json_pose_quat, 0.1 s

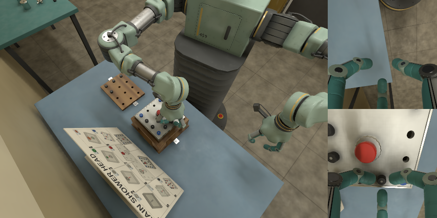R 452 11 111, 0 0 -100, -74 67 0, 26, tips 0 -21 133, 18 10 132, -18 10 132. L 371 345 169, 0 0 -100, -100 -7 0, 39, tips 0 27 146, 24 -14 147, -24 -14 147. Base. Camera 744 160 818, -40 -26 -88, -52 85 -1
{"right": {"position": [0.452, 0.011, 0.111], "rotation": [0.001, 0.406, -0.914, -0.001], "gripper": 0.026, "thumb": [0.000, -0.021, 0.133], "index": [0.018, 0.010, 0.132], "middle": [-0.018, 0.010, 0.132]}, "left": {"position": [0.371, 0.345, 0.169], "rotation": [0.000, -0.733, 0.681, -0.001], "gripper": 0.039, "thumb": [0.000, 0.027, 0.146], "index": [0.024, -0.014, 0.147], "middle": [-0.024, -0.014, 0.147]}, "base": [0.000, 0.000, 0.000]}

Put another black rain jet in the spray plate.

{"right": {"position": [0.450, -0.022, 0.154], "rotation": [0.001, 0.377, -0.926, -0.003], "gripper": 0.025, "thumb": [0.000, -0.022, 0.132]}, "left": {"position": [0.370, 0.345, 0.169], "gripper": 0.040, "middle": [-0.024, -0.015, 0.147]}}
